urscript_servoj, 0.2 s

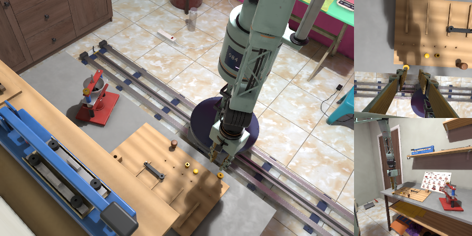R joints -24 51 119 -5 10 34, 630 263 100, 0 -2 -100, -8 -100 2, 43. Torso joints 273. Camera 1284 482 1262, -49 -34 -80, -65 76 7
servoj([-0.4216, 0.8909, 2.0837, -0.0921, 0.1714, 0.5892])
rq_move(193)
set_torso([0.273])

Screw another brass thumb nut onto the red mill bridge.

servoj([-0.4573, 0.9321, 2.0674, -0.0375, 0.1400, 0.4927])
